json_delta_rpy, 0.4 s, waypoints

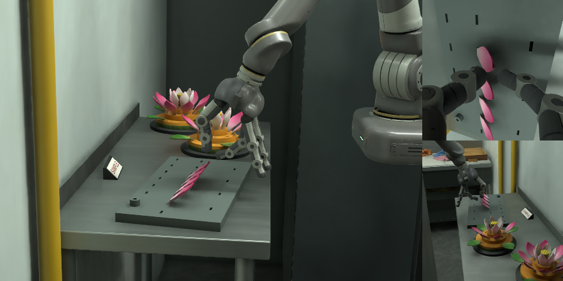R 519 169 106, 40 -9 -91, -89 20 -41, 12, tips 0 -19 176, 30 123 158, 0 16 178, -30 122 159. Base. Camera 497 1747 527, 2 -97 -25, -100 -3 2

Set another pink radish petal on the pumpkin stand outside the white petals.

{"arm": {"position": {"x": 8.0, "y": -1.9, "z": -17.5}, "rotation": {"roll": 0.2, "pitch": 0.0, "yaw": -0.1}, "thumb": {"thumb_x": 0.0, "thumb_y": -0.6, "thumb_z": 0.0}, "index": {"index_x": 0.0, "index_y": 2.8, "index_z": -2.0}, "middle": {"middle_x": 0.0, "middle_y": 0.1, "middle_z": 0.0}, "ring": {"ring_x": 0.0, "ring_y": 3.0, "ring_z": -2.8}}}
